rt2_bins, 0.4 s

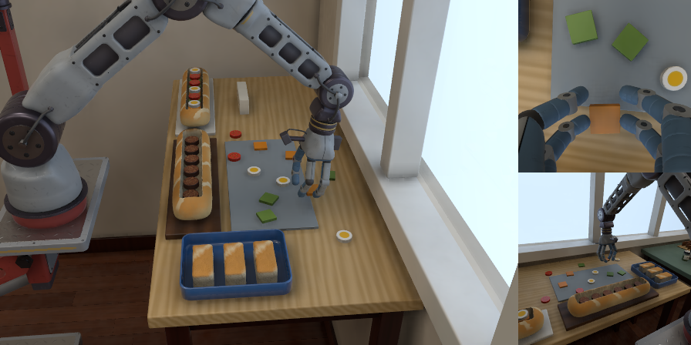R 860 23 63, -18 -2 -98, -12 99 0, 33, tips 18 -25 147, 18 24 146, -18 25 146, -18 -25 146. Base. Camera 651 -1032 779, 8 84 -54, 100 -9 0

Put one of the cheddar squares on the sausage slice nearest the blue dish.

0 66 127 153 126 142 119 189 128 128 128 128 128 128 128 128 128 128 128 128 128 128 128
